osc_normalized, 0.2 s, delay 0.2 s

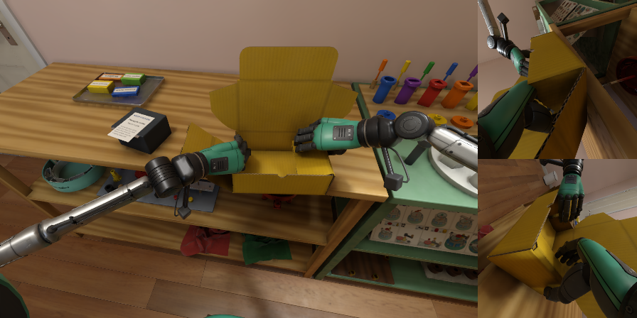R 545 -104 923, 50 17 -85, -9 99 14, 59, tips 15 10 125, 21 86 126, 4 83 125, -12 84 121, -27 83 111. L 516 98 917, 91 -2 -41, -1 100 -7, 0, tips 14 -41 123, 22 -52 126, 5 -53 126, -13 -47 121, -27 -49 109. Base. Head 10 43. Camera 116 14 1335, 66 13 -74, 17 -98 -1

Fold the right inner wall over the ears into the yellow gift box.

[0.005, -0.013, -0.063, -0.190, -0.018, 0.004, -0.08, 0.001, 0.016, 0.000, -0.002, 0.007, -0.001, -0.001, 0.015, 0.000, 0.000, -0.026, 0.000, 0.000, 0.000, 0.000, 0.001, 0.000, 0.021, 0.000, 0.000, 0.000, 1.00, 0.000, 0.000, 0.000, 0.000, 0.000, 0.000, 0.000, 0.000, 0.000, 0.000, 0.000, 0.000, 0.000, 0.000, 0.000, 0.000, 0.000, 0.000, 0.000, 0.000]
